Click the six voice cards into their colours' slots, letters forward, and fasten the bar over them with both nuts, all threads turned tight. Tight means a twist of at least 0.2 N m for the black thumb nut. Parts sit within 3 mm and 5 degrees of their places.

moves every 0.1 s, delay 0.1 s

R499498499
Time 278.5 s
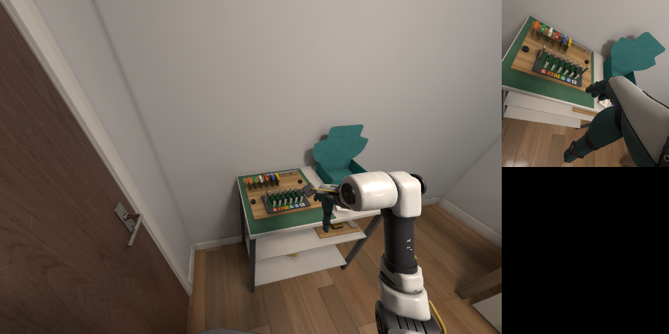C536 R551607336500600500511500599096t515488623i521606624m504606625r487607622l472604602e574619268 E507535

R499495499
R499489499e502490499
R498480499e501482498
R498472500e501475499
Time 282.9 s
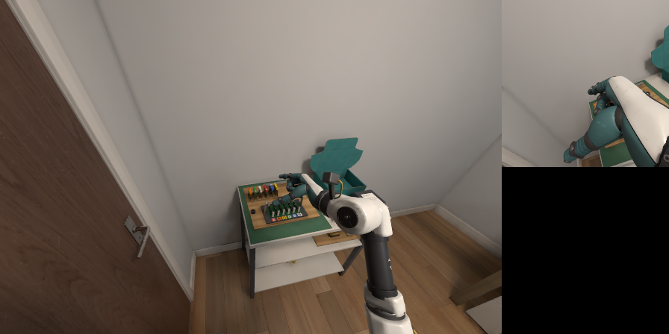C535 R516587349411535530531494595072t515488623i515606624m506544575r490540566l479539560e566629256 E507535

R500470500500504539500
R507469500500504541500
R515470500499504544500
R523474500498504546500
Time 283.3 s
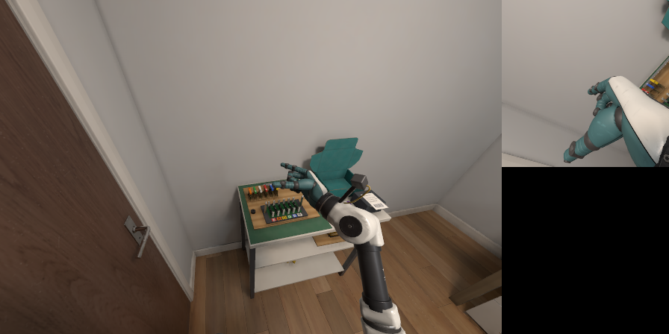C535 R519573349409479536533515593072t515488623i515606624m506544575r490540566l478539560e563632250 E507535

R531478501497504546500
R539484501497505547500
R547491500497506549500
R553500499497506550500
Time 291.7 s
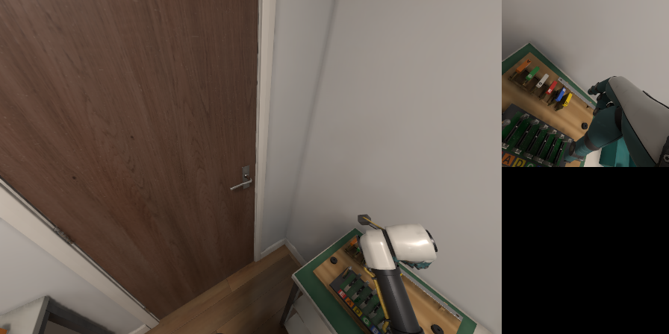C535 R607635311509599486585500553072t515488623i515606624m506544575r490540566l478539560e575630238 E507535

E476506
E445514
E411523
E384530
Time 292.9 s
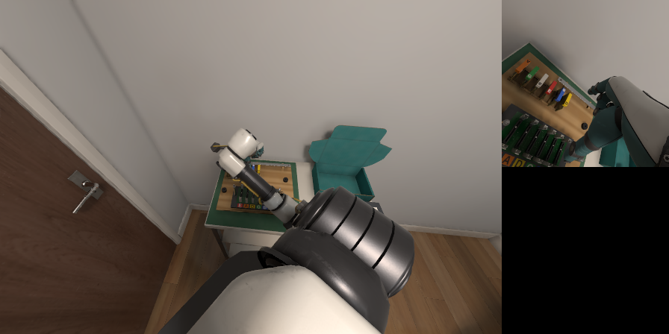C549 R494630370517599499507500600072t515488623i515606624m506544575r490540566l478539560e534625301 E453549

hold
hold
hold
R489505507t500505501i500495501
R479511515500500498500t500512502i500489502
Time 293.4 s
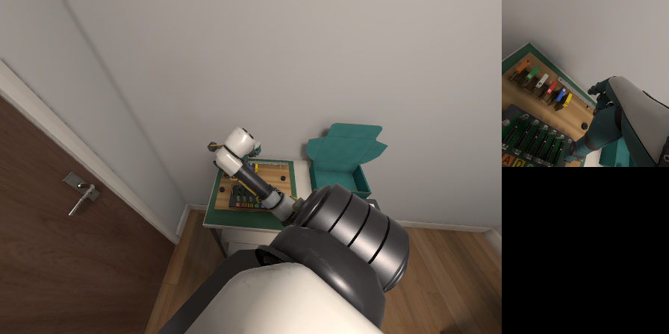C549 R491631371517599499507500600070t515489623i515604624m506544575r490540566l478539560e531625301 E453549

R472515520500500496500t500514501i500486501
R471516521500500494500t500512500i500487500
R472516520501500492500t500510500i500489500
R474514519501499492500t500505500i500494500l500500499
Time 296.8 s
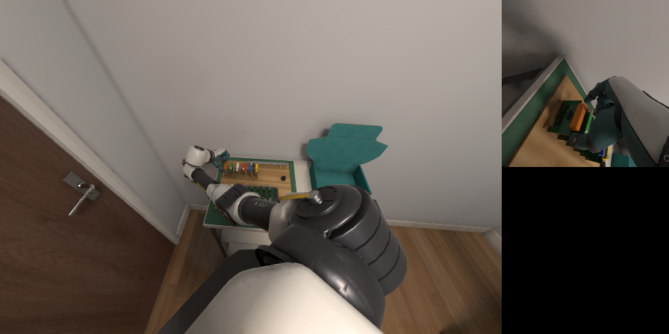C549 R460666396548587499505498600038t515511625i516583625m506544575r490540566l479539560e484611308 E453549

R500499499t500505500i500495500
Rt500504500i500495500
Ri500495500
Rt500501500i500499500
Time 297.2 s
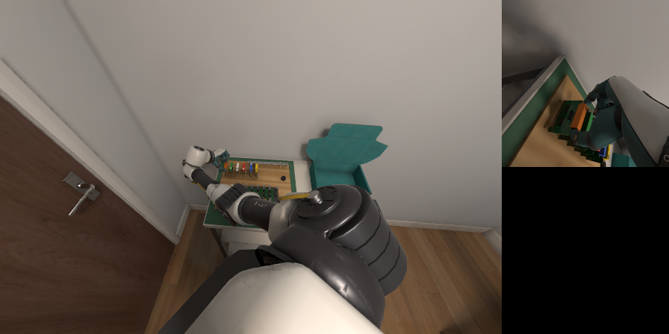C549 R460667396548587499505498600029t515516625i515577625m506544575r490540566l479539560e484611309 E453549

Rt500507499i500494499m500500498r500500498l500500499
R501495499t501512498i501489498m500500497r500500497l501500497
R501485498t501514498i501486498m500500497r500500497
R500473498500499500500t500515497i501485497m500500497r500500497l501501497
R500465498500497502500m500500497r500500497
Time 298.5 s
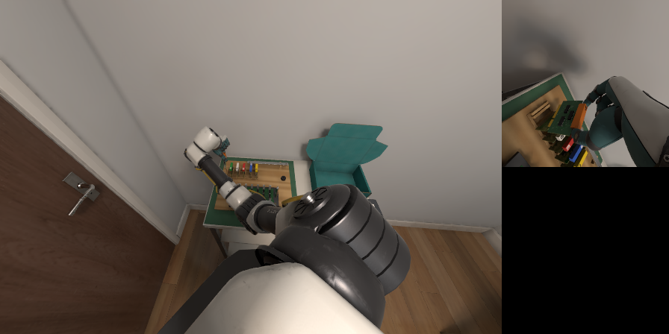C549 R463644392534594508463506593027t515518624i515576625m506544564r490541557l478541552e501621305 E453549

R511491484495464497500
R511495483495460495500m500500499r500502499
R511496482496458493500
R511497482497458492500
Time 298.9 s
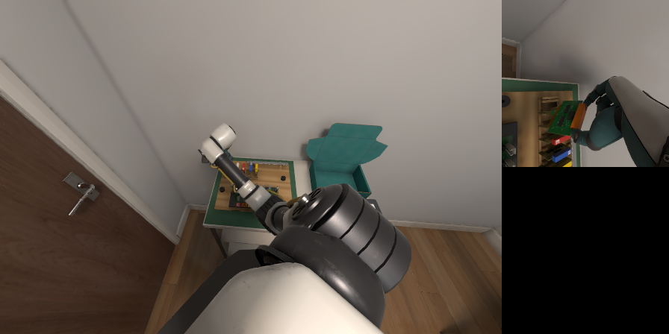C549 R467642386532592521420515558027t515518624i515576625m506545563r490543556l478541551e517623307 E453549

R511499483497458492500
R511499484498458492500
R512499484499458492500
R512499485499458493500
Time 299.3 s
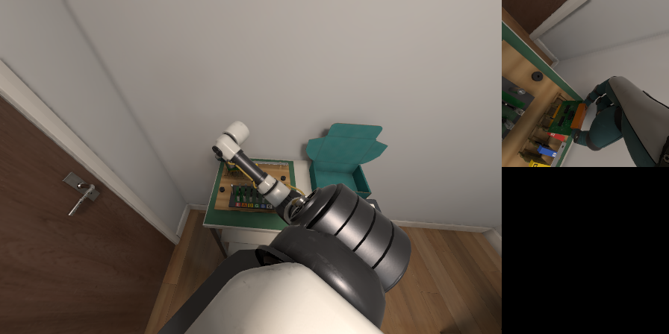C549 R471641381527589536404525508027t515518624i515576625m506545563r490543556l478541551e529621310 E453549

R512499485498459494500
R513499485498458495500
R514499486497458496500
R514499486496458498500
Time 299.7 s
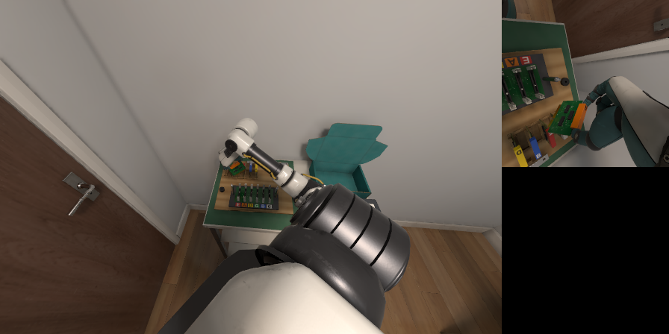C549 R476641374505589546424533445027t515518624i515576626m506545563r490543556l478541551e546612317 E453549

R515499486495458501500
R517499485493460504500
R518499485491463507500
R518501484488467511500
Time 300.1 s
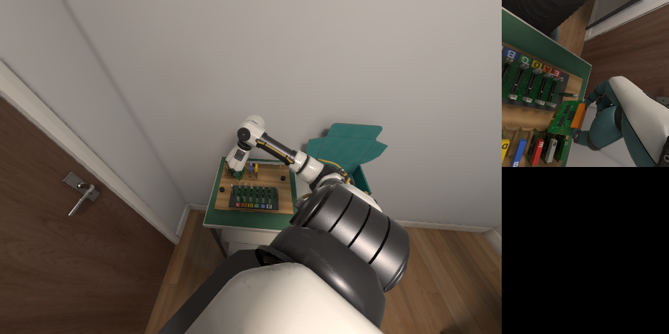C549 R482642367476591533467524409027t515518624i515576626m506545563r490543556l478541551e557600323 E453549

R519504484486472514500
R517513486486481514500
R513523489487490512500
R507525493492496508500
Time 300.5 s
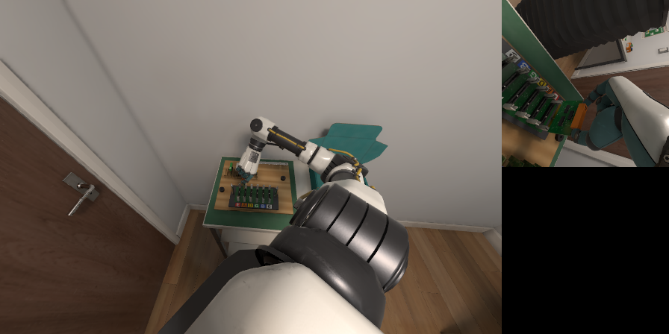C549 R488647360452588505493502400027t515518624i515576626m506545563r490543556l478541551e561596324 E453549

R502519497
R500511498
R500503499500500499500
hold
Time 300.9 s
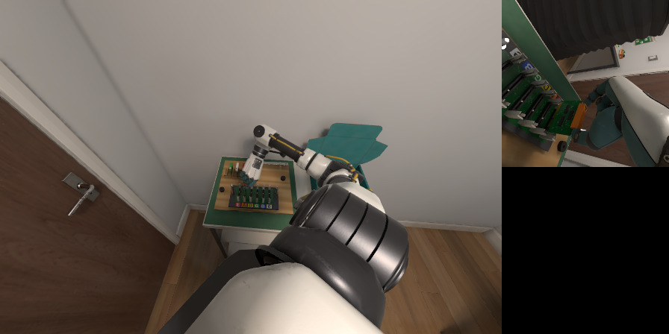C549 R488653359450586502494499400027t515518624i515576626m506545563r490543556l478541551e559599322 E453549

hold
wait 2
R499499500
R498499500
hold
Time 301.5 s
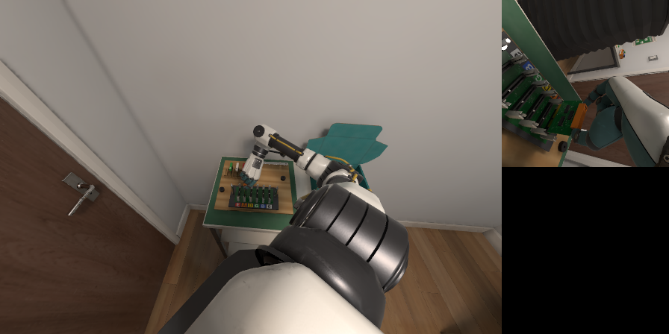C549 R488653359450587502494499400027t515518624i515576626m506545563r490543556l478541551e559599322 E453549

hold
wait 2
R499499500499500501500
R499500500
R499502499
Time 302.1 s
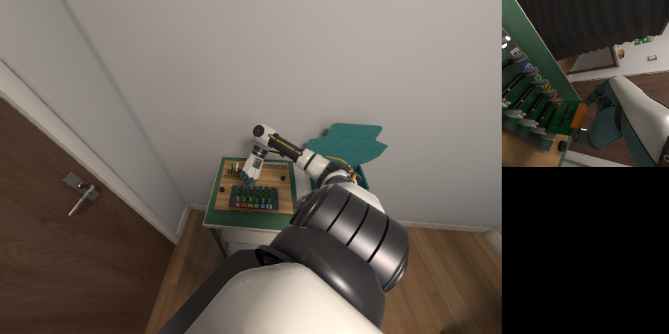C549 R488653360449586501494498400027t515518624i515576626m506545563r490543556l478541551e558600322 E453549

R500503499
R500504499
R500505499
R499505499
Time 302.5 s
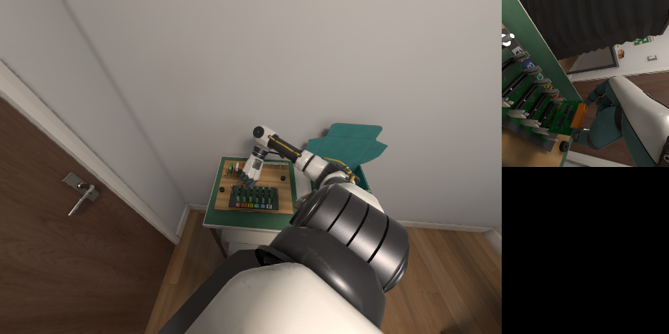C549 R488656360449586501495498400027t515518624i515576626m506545563r490543556l478541551e557601321 E453549

R499503499
hold
hold
hold
R500502499
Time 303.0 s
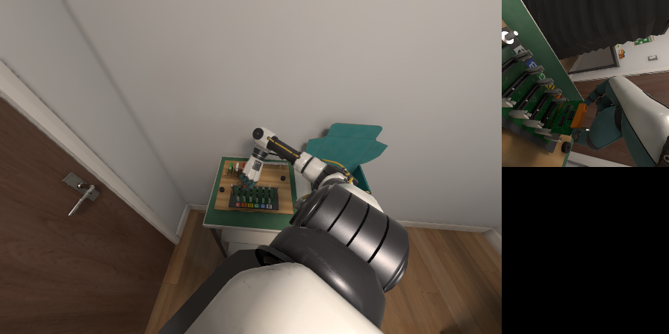C549 R488657360449586501495498400027t515518624i515576626m506545563r490543556l478541551e556602321 E453549

R500506499
R499508499
R499508499
R499508500
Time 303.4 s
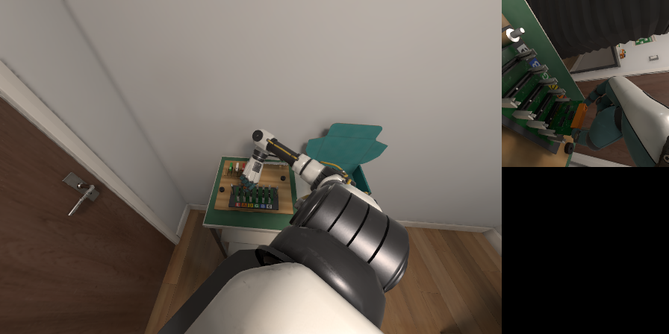C549 R488660359449586501495498400027t515518624i515576626m506545563r490543556l478541551e555604320 E453549

R500507500
R500507499
R500509499
R500511500
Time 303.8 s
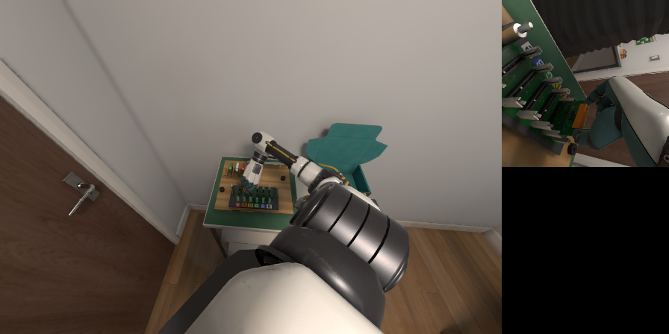C549 R488663360449586501495498400027t512519624i514576625m506545563r490543556l478541551e553606320 E453549

R500513500
R500512500500500499500
hold
R500511499
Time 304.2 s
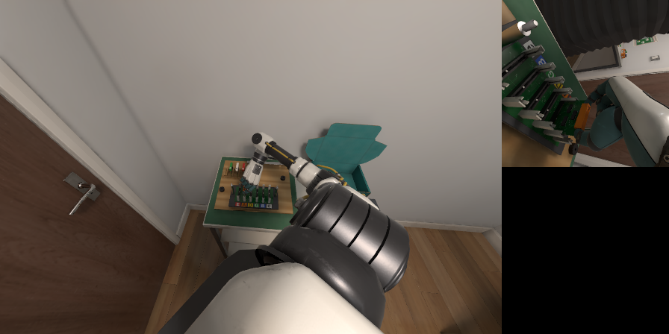C549 R488664361448586501495498400026t511520623i513577625m506545563r490543556l478541551e552606321 E453549

hold
R500509499500500499500t503510499i502487498
R500504499t501503500i501496500
R500498499t500499500i500501500
R499495499t500497500i500503500
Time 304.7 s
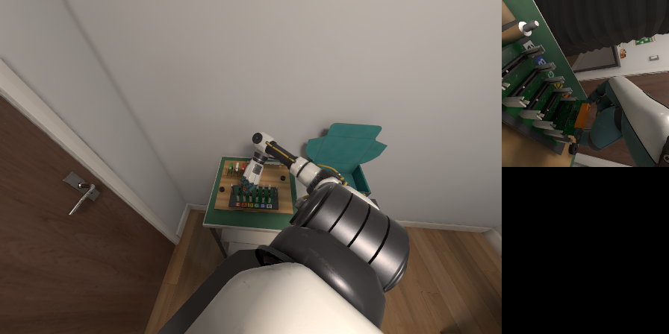C549 R488663360448586501494498400027t511519623i513578625m506545563r490543556l478541551e552606320 E453549

R499493498t500495500i500505500
R499493498t502492500i501505500m500499505r500498503l500499502
R499492498501500499500t503494501i501503500m500499506r500497504l500498505
R498483499502500497500t503496501m500500506r500498506l500499504
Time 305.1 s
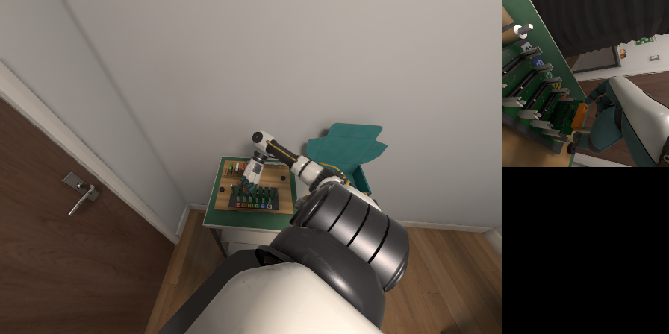C549 R488661360449586501495498400037t513512624i514584625m506544567r490541559l478540554e554605320 E453549

R497474502505502494500i501499500m500500506
R492474507509511487500m500500505l501500502
R488479511512521481500t501500500m500500504r500500502
R485487513511530481500m500500502r500500502l500500502
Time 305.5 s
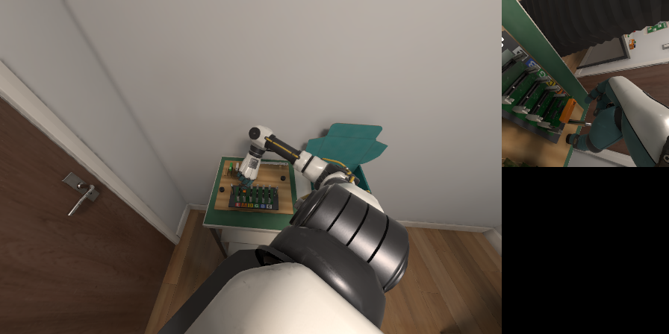C549 R486652363467593518480512403039t514510624i515583625m506544573r490540563l479540557e556602321 E453549

R485494513508535484500r500500502l500500502
R486498513505538488500r500500502
R488498513504539492500
R489499513503540494500l501500501
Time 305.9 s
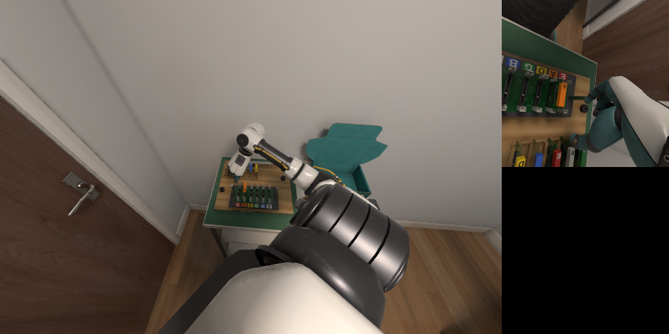C549 R482651370500594535437527427038t515510624i515583625m506544574r490540566l478540559e549610318 E453549

R490499513502541496500
R490499512502540498500
R491499512502540500500
R491499512502540501500
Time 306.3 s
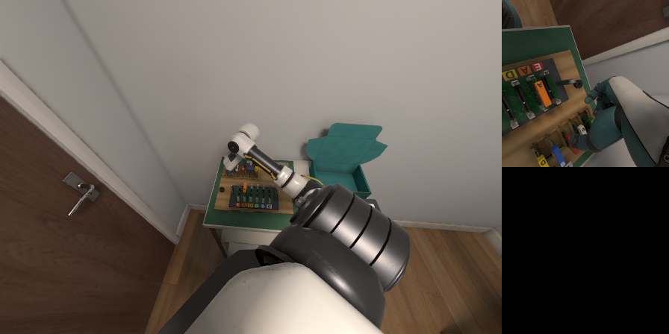C549 R479651375521593531411531468038t515510624i515583625m506544574r490540566l479540559e543615314 E453549

R492498512502541502500
R492499512502541503500
R492499513502540505500
R493498513503539506500
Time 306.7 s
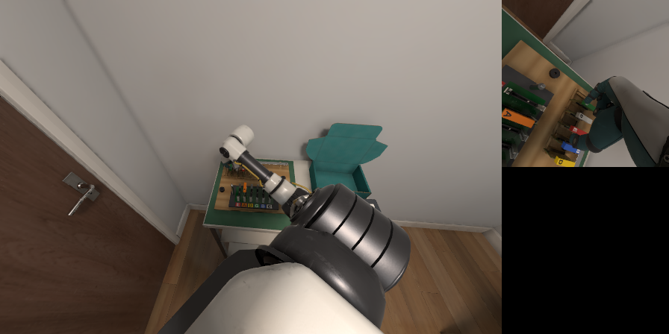C549 R476651380532593517407527524038t515510624i515583625m506544574r490540566l479540559e534620311 E453549

R493498513503540506500
R493498513504539507500
R493499513505539508500
R493499514507539508500
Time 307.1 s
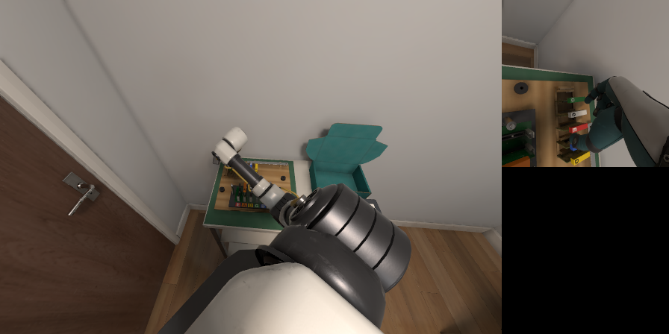C549 R473651385528596503433517573038t515510624i515583625m506544574r490540566l479540559e525622308 E453549

R493499515508539509500
R492502516508539508500
R491506516508537507500
R492512513506528504500
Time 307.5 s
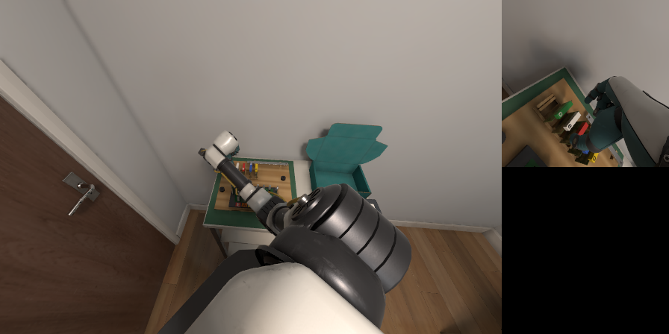C549 R469652393515599501489501599038t515510624i515583625m506544574r490540566l479540559e510623305 E453549

R494516508504518502500
R498511503502509500500
R500503500501503500500
hold
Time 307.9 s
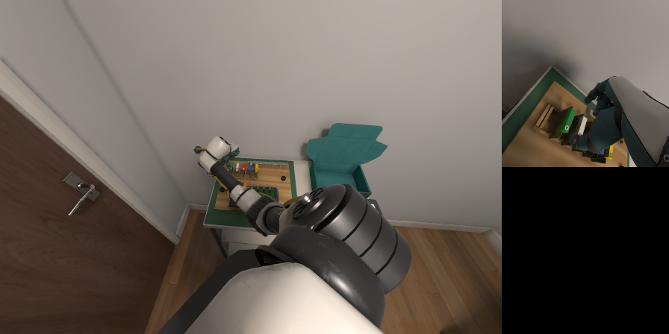C549 R468657396514599502506498600038t515510624i515583625m506544574r490540566l479540559e505622305 E453549

R500498498
hold
hold
R500498498
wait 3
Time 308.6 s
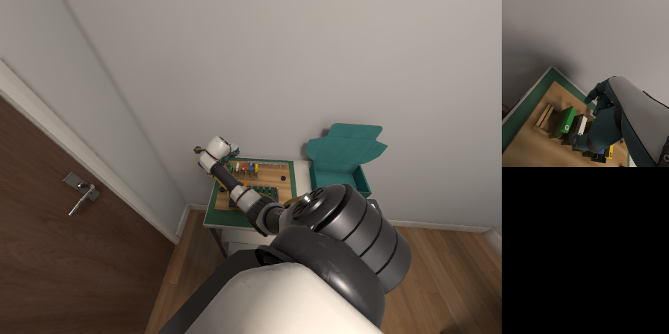C549 R468657395514599502506498600038t515510624i515583625m506544574r490540566l479540559e505622305 E453549

R500508499
R500518499499500500500
R500521499
R500517499
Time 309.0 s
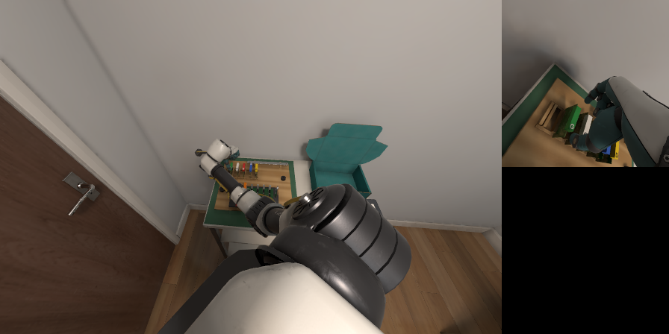C549 R468663396514599501506499600038t515510624i515583625m506544574r490540566l479540559e505622304 E453549

R500509498
hold
hold
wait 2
R500499499t500505500i500494500
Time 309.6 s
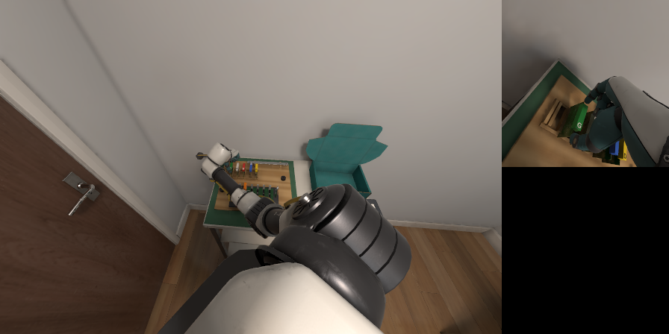C549 R468666395514599501506499600038t515510624i515583625m506544574r490540566l479540559e505623304 E453549

hold
R500498499i500495500
R500497499t500504500i500495500
hold
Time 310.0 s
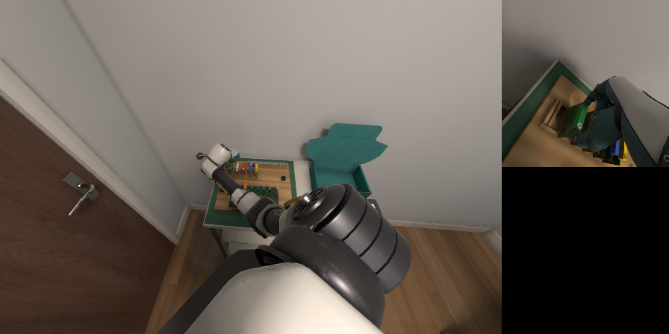C549 R468667395514599501506499600031t515515624i515577625m506544574r490540566l479540559e505623304 E453549

R500498499t500499500i500500501
Rt501505499i501495499m500500499
R500496499t501511498i501489498m500500497r500500497l500500497
R500485499t501514498i501486497
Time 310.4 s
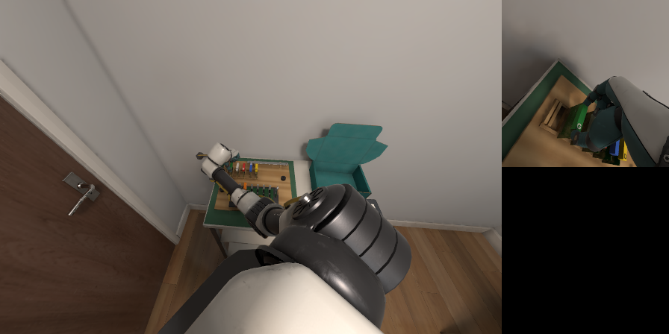C549 R468666396514599501506499600028t515516624i515575625m506544573r490540565l479540559e505623304 E453549

R500472498m500500497r500500497
R501459498t501515498i502486498m500500497r500500497l501501498
R503453496m500500497l501501498
R509455489m500500497r500500497l500501498
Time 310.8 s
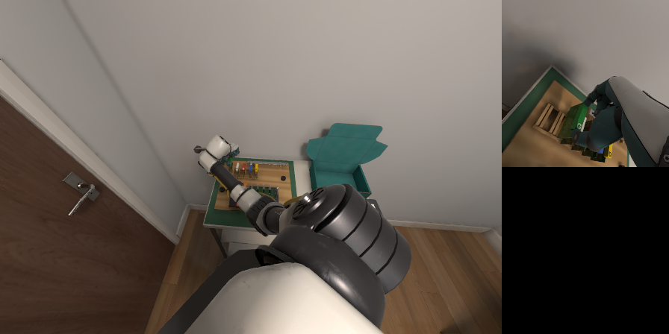C549 R468652395514599501506498600027t515517624i516575625m506544569r490540561l479540555e506622306 E453549

R516465481500500500500
R523478473500500501500i501485497m500500497r500501497l500500498
R528489468
R531495465m500500497r500501498l500501498
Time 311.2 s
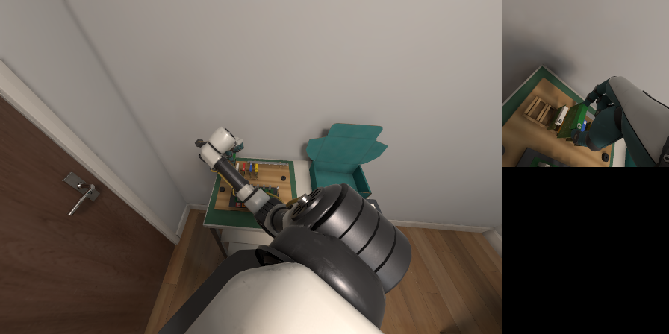C549 R477642385513599501506498600027t515517624i515575625m506544565r490541558l479541553e517625302 E453549

R532498465500500501500
R533499463
R534499462499500501500m500501499r499501499l500500499
R534501461
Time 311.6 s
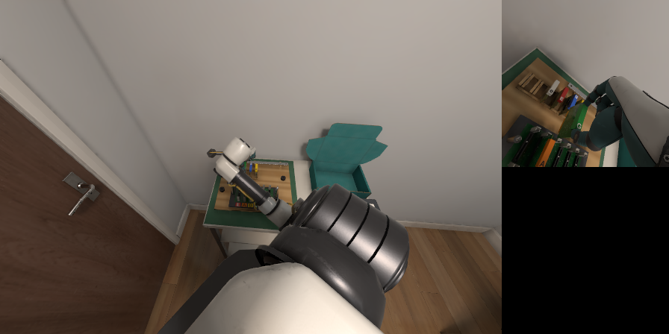C549 R491641370511599502506498600028t515517624i515575625m506544563r490541557l478542552e538627295 E453549

R532505464
R524514473
R515523483
R505524492
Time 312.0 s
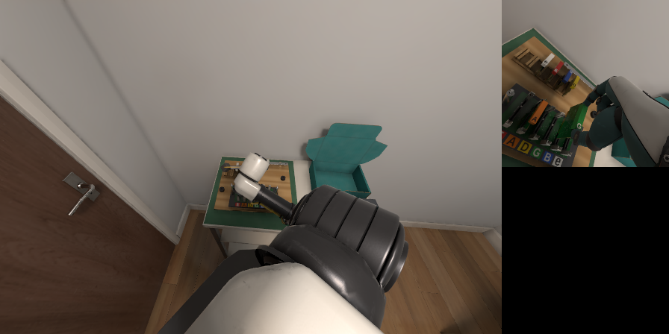C549 R502647359511599501506498600028t515517624i515575625m506545563r490542556l478542551e556623287 E453549

R500520497500500500500
R498511499
R499503500
hold
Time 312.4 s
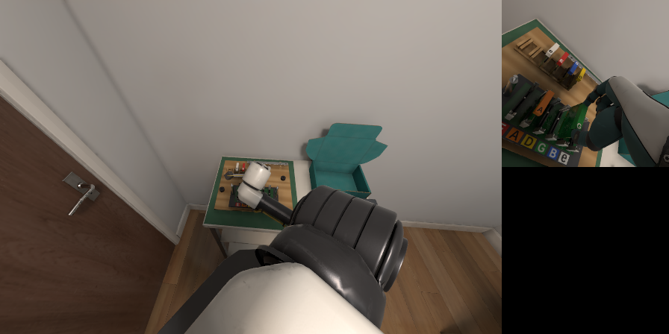C549 R503653358511599501506498600028t515517624i515575625m506545563r490542556l478542551e556624283 E453549

hold
hold
hold
R498499500
R497499500
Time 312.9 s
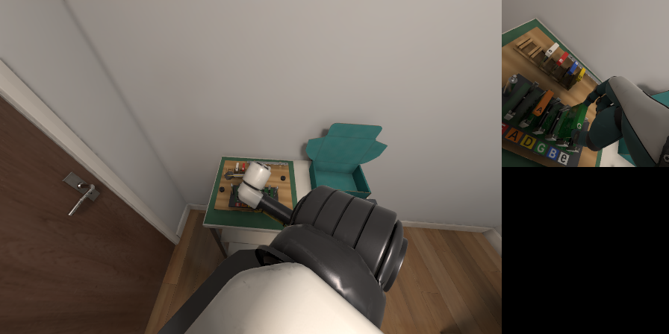C549 R503653358511599501506498600028t515517624i515575625m506545563r490542556l478542551e556624283 E453549

hold
hold
hold
R499499500
R499499501499501501500
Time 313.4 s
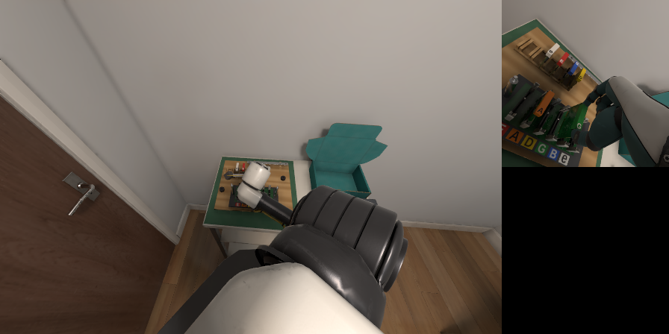C549 R502653359511599501506498600028t515517624i515575625m506545563r490542556l478542551e556624283 E453549

R499500501
R498502501
R498504500
R498504500
